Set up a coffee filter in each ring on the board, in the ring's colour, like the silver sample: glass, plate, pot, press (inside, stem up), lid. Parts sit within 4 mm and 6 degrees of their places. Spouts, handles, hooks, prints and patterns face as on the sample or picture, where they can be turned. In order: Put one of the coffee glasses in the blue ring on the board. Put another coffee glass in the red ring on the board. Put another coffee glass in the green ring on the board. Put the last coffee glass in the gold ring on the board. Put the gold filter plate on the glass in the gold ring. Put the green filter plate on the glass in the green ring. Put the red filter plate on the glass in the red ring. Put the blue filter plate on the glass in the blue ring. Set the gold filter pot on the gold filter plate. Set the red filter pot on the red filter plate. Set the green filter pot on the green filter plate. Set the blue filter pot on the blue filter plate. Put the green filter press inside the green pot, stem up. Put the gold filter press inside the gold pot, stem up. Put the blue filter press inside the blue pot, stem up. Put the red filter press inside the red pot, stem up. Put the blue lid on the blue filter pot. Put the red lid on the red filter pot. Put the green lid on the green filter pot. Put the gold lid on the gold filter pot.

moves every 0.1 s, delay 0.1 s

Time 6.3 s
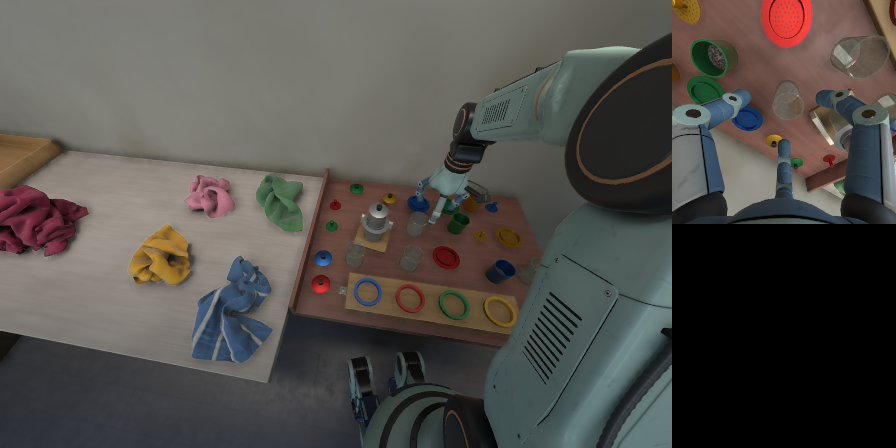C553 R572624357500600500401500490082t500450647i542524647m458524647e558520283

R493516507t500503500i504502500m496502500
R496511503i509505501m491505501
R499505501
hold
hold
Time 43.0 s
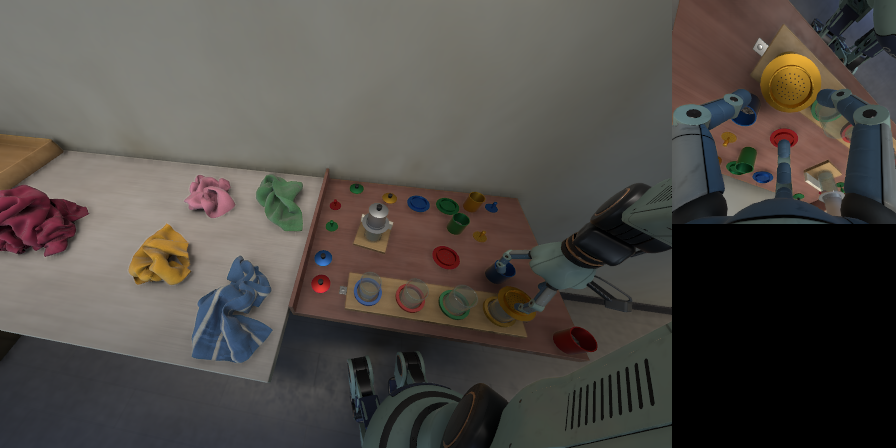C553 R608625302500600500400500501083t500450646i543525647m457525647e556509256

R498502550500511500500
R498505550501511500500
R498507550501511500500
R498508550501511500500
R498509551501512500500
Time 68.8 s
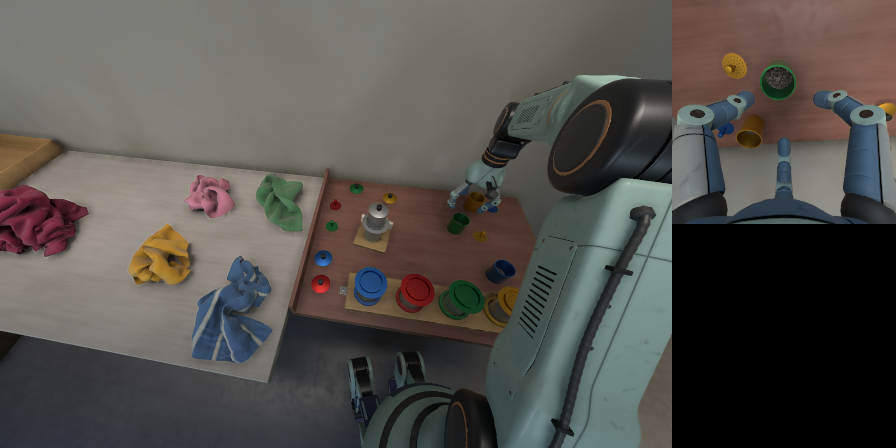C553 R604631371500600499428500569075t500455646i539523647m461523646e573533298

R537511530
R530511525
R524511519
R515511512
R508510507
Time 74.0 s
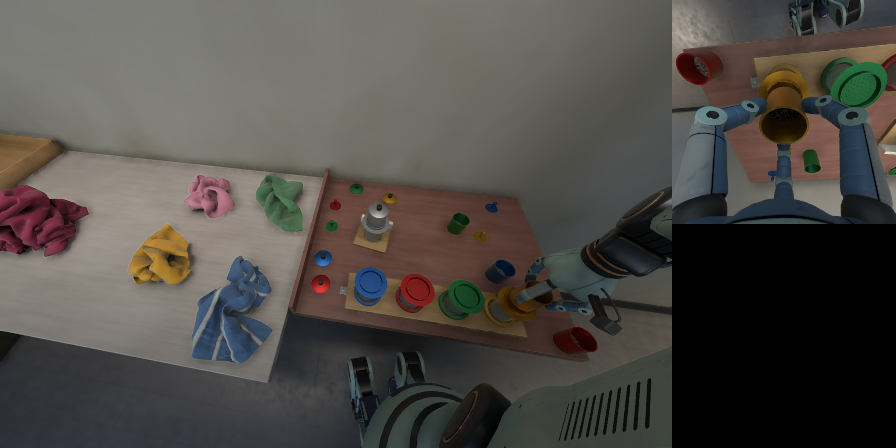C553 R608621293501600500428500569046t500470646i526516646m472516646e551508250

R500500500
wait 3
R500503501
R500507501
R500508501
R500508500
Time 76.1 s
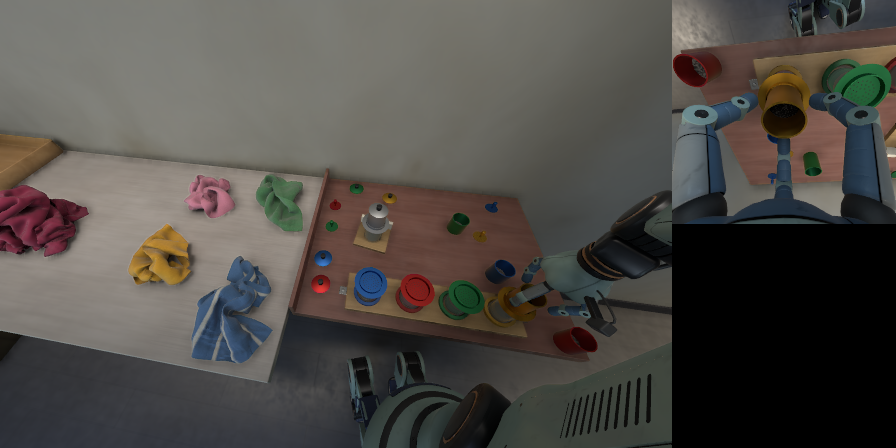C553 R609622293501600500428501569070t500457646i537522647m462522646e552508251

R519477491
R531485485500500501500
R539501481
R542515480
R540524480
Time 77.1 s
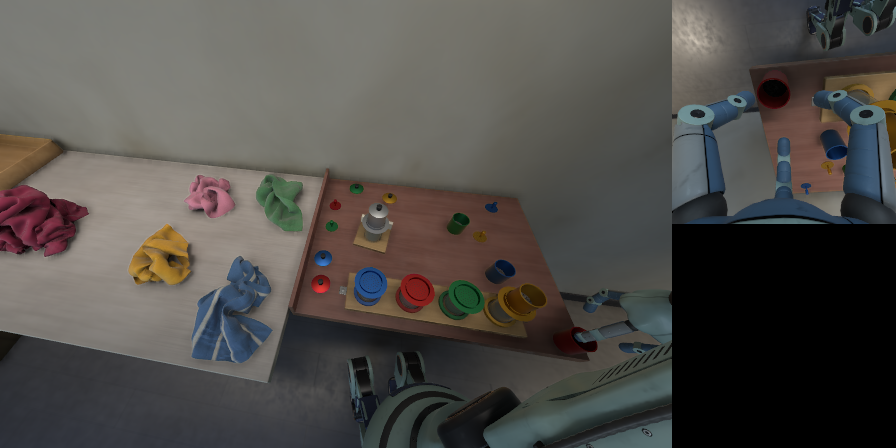C553 R641631277499600500428499569075t500455646i539523647m461522646e575512260

R506520497
R502513499
R500507500
hold
hold
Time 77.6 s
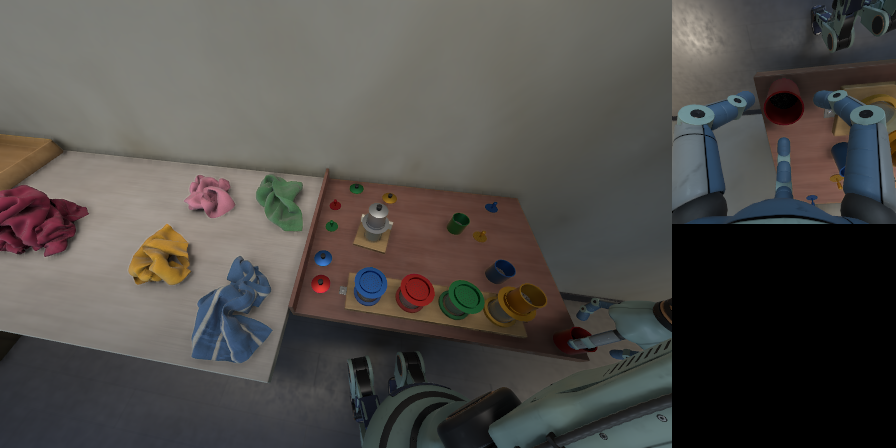C553 R644639276500600500428500569075t500455646i539523647m461522646e583515263

hold
hold
R501505500t500505500i496497500m504498500
R501511499
R501516500t500505500i496497500m504498500
R500518500t500505500i495497500m504498500
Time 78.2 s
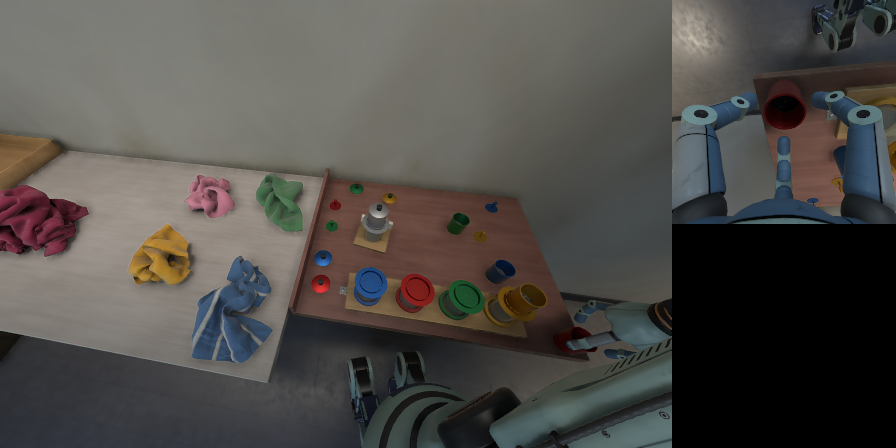C553 R644642275500600500428500569067t500459647i536521647m464521646e585516263

R500514500t500505500i495498500m504498500
R500508500t500505500i495497500m504498500
Rt500505500i495497500m504497500
Rt500505500i495497500m504497500
Rt500505500i495497500m504498500
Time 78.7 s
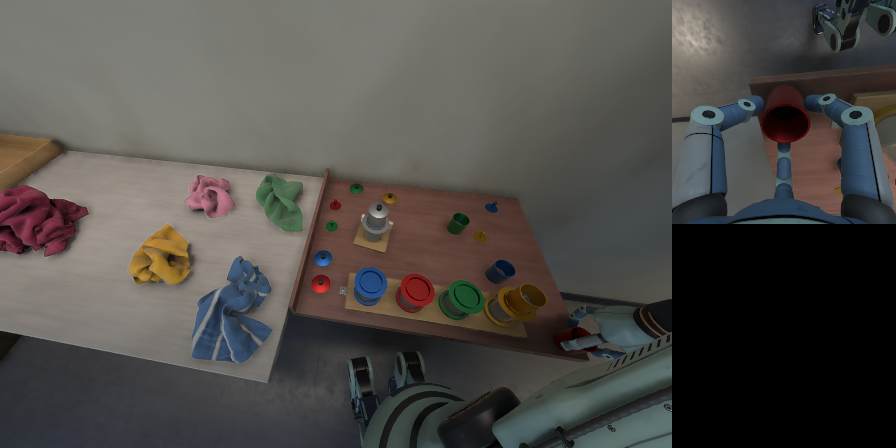C553 R644647276500600500428500569053t500467647i530517647m469518647e589518265

Rt500505500i495497500m504498500
Rt500501500i497499499m502499500
Rt500504498i493496497m506496498
R500501500t500508497i489494495m510494496
Rt500509497i488493496m512493496
R500499500i489493496
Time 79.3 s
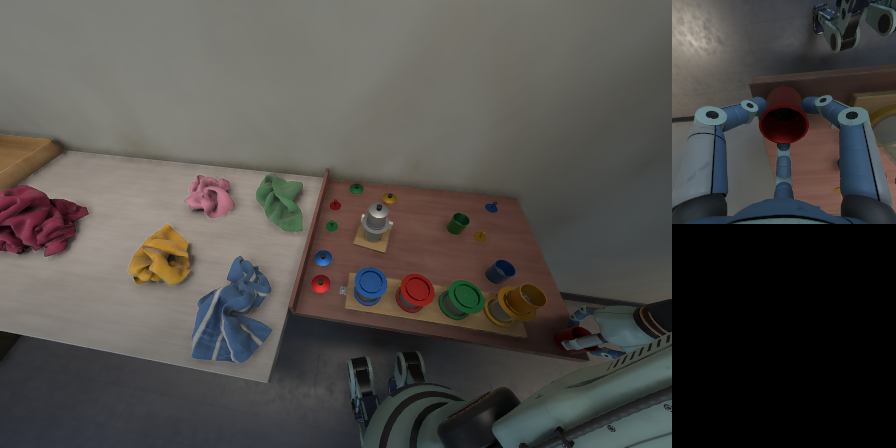C553 R644648276500600500428500569047t500469646i526515646m471516646e589518265

R500494500
R500488500
R499479500
R499471501
R497461502
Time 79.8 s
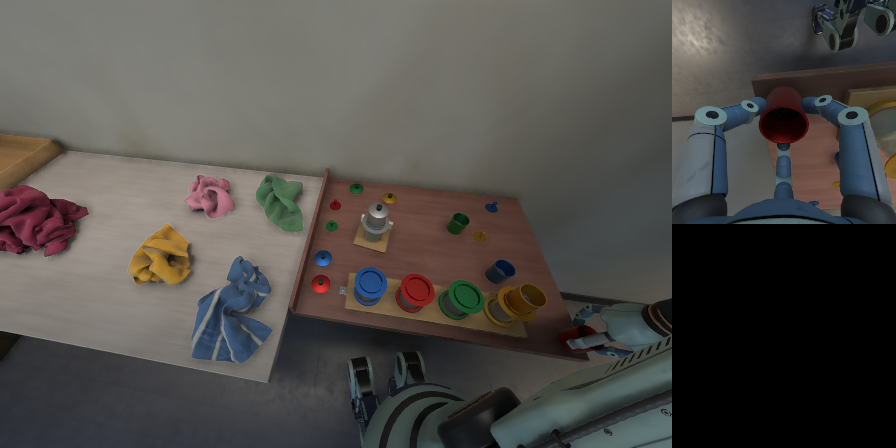C553 R644642276500600500428500569046t500469646i526515646m472516646e585516263

R495454504
R491450508
R488451513
R483456518
R478461524
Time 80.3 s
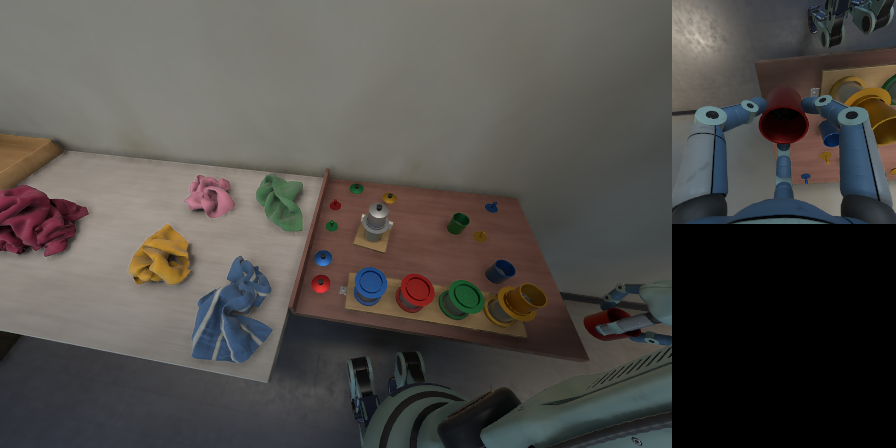C553 R640618279500600500428500569046t500469646i526515646m472516646e568510258

R473472531
R468482536
R466493537
R463499537
R460503534
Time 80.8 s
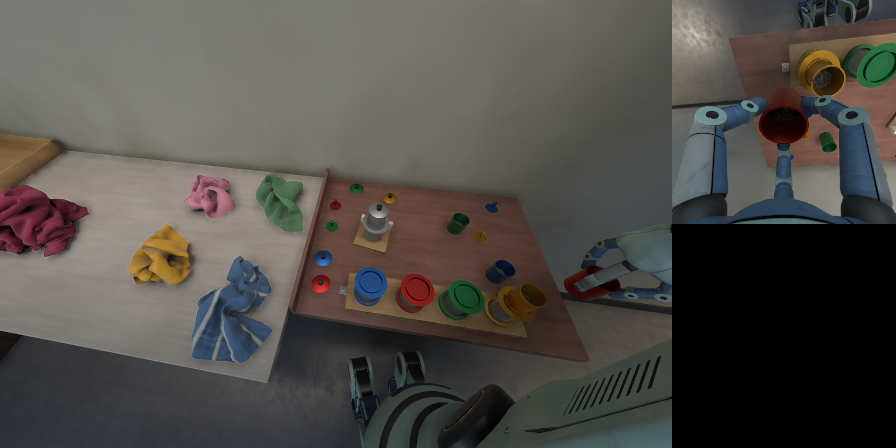C553 R625604296500600500428500569046t500469646i526515646m472516646e556508254

R457504530
R454505523
R451505517
R449505509
R449505503
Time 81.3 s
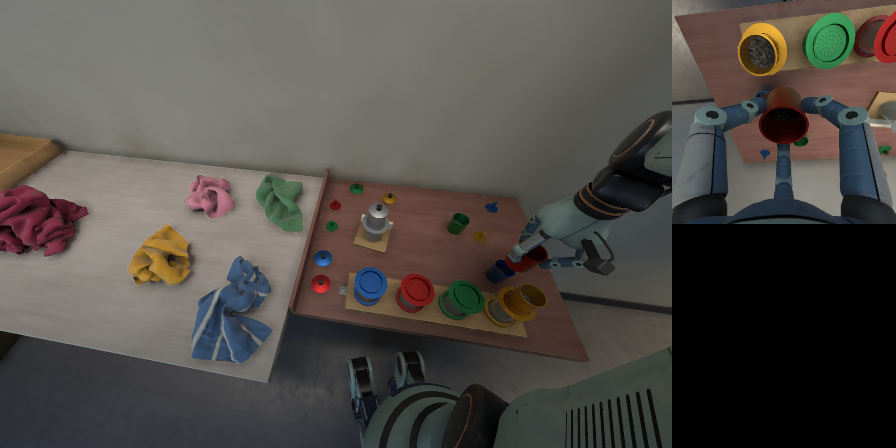C553 R601606311500600500428500569046t500469646i526515646m472516646e550507249

R448505496
R447505490
R448506487
R450508486500500501500
R453512487
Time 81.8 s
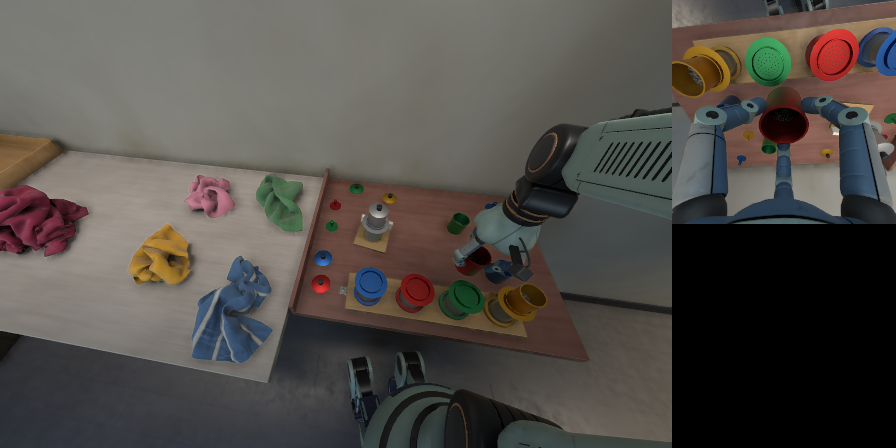C553 R573608308500600501428500569046t500469646i526515646m472516646e547506234

R457516489
R468520491
R479522494500500501500
R488519497
R494513499i490494496
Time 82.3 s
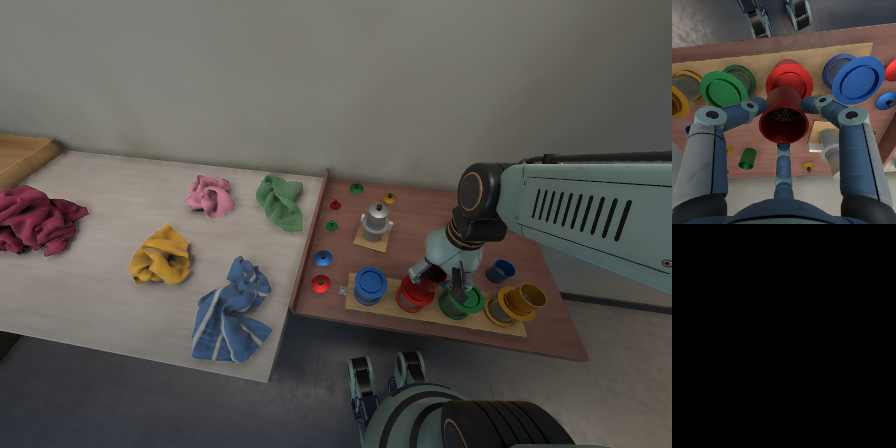C553 R553617302500600500428500569046t500469646i526515646m472516646e553506229

R498507500
hold
hold
hold
hold
R500504499
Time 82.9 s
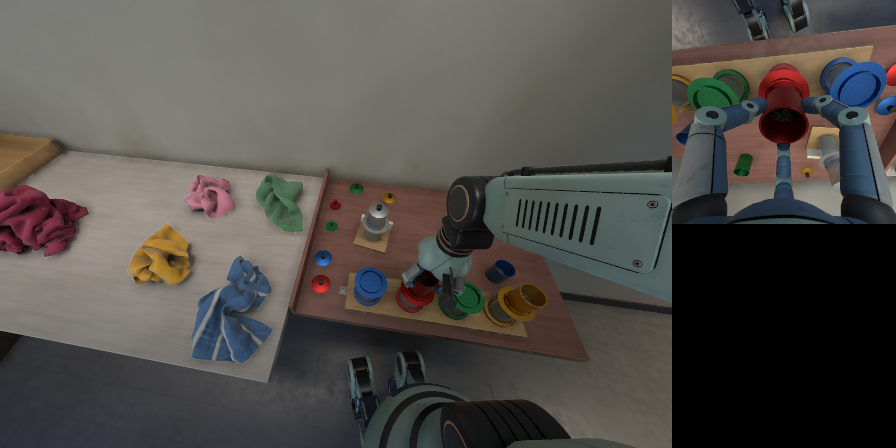C553 R551621302500600500428500569046t500469646i526515646m472516646e553506232

R500507499
R500509499
R500509499
R500507500
R500505501
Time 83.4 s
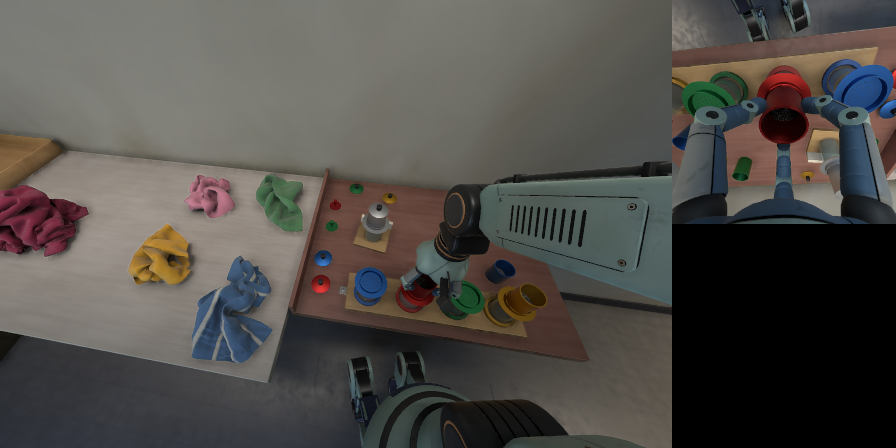C553 R551624302500600500428500569046t500469646i526515646m472516646e553506234

hold
R500501500
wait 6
Rt500509497i491494497m510493496
hold
hold
hold
Rt500504499i496497499m505497499
R500500500t500499500i501500500m500500501
Rt500498500i502501500m498501500
R500499500t500496500i503502500m496502500
R500495500t500488500i511506500m490506500
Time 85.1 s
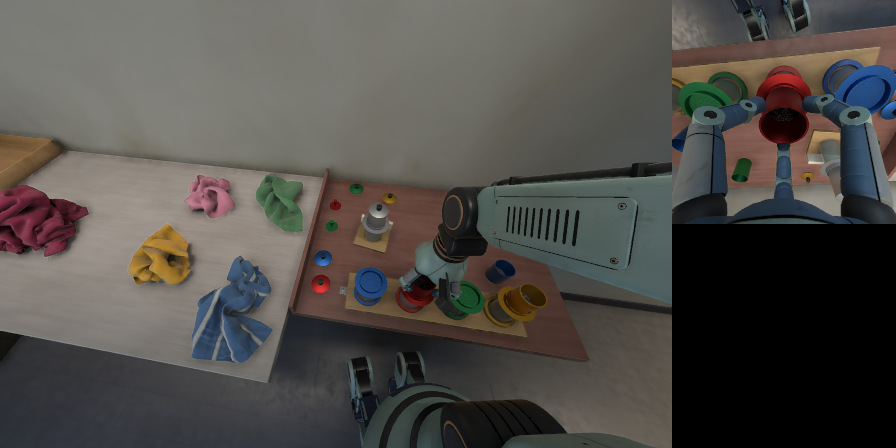C553 R551625302500600500428500569050t500468646i528516646m471516647e553506235

R501488501t500487500i511507500m490506500
R504480503t500491500i508505500m494504500
R508474509t500497500
R516475520m499501500
R524480530
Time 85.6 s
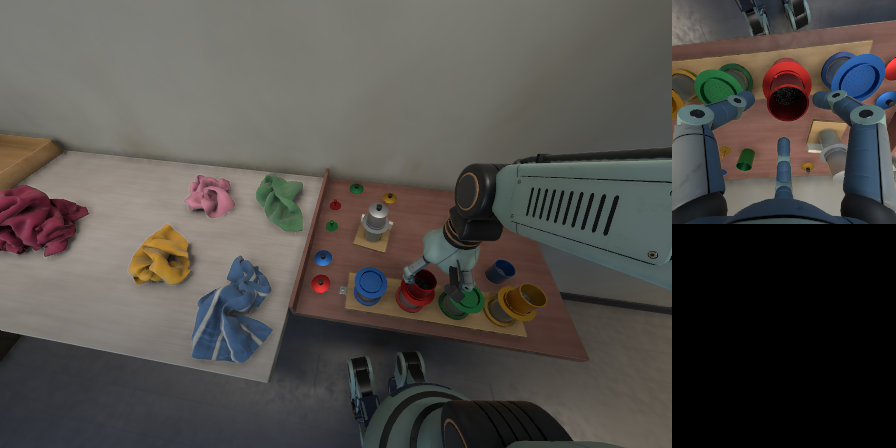C553 R554616305500600501428499569074t500455646i539522646m461522646e553506231

R530489536
R534496539
R535502541
R534506541
R534509540
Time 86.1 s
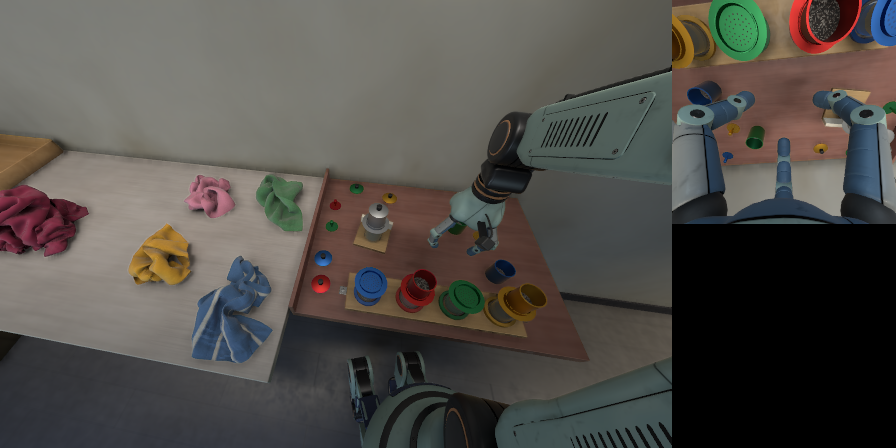C553 R571612325499600500428500569075t500455646i539522646m461523646e552507249

R534511540
R533514540
R533516540
R532519539
R531522537
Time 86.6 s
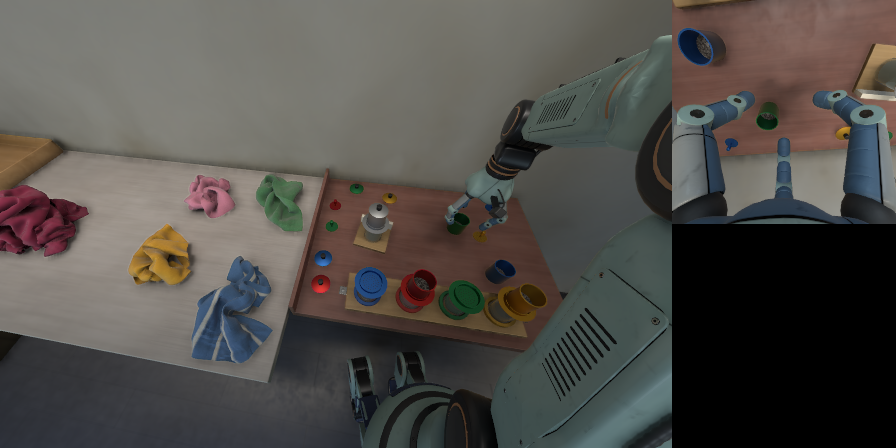C553 R589619347499600500428500569075t500455646i539522646m461523646e560515273

R527527534
R523530528
R516531520
R509528512
R504521506
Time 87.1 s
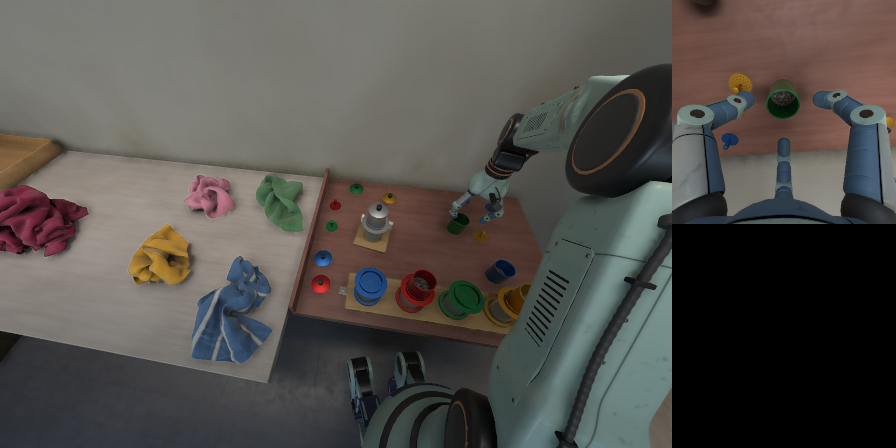C553 R602634362499600500428500569075t500455646i539522646m461523646e570527291

R501514503
R500507501
hold
hold
hold
hold
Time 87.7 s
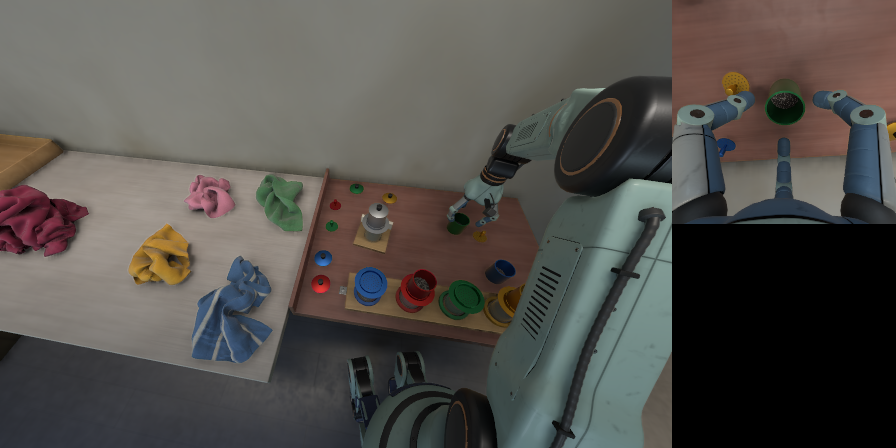C553 R603639363500600500428500569075t500455646i539522646m461523646e572531295

R500506500t500505500i496498500m504498500
R499512500
R499517500t500505500i496498500m504498500
R500518500t500505500i496498500m504498500
R500514500t500505500i496498500m504498500
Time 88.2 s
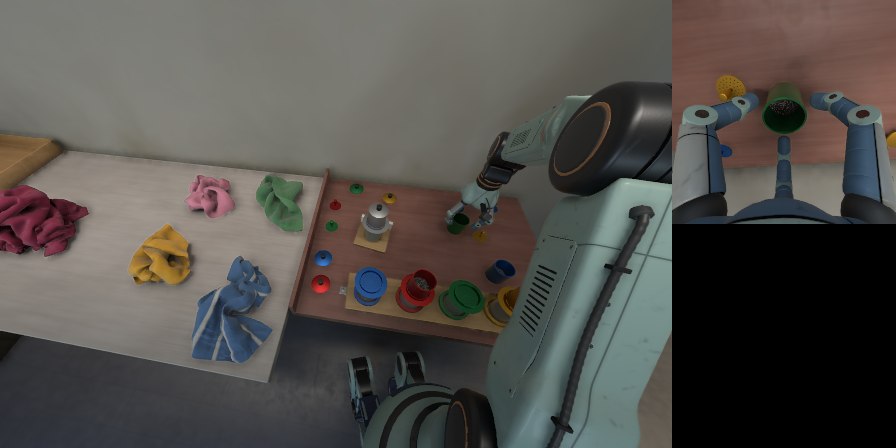C553 R602645363500600500428500569066t500460646i535520646m464521646e572532297

R500508500t500505500i496498500m504498500
R500504500t500505500i496498500m504497500
Rt500505500i496497500m504497500
Rt500505500i496497500m504497500
Rt500505500i496498500m504498500
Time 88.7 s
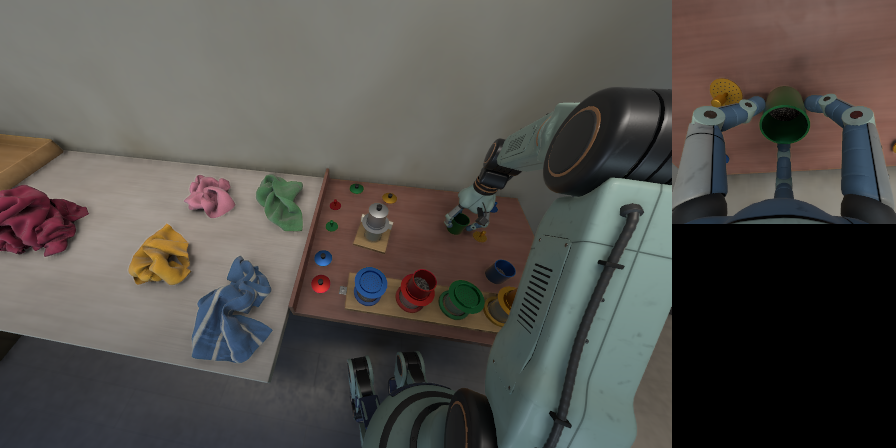C553 R602648363500600500428500569053t500467646i530518647m469517646e573534298

Rt500499500i499500500m504498500
Rt500502499i496498499m503498499
Rt500506498i492495497m507496497
Rt500510497i488493496m511494496
R500499500
R499495499
R499490497
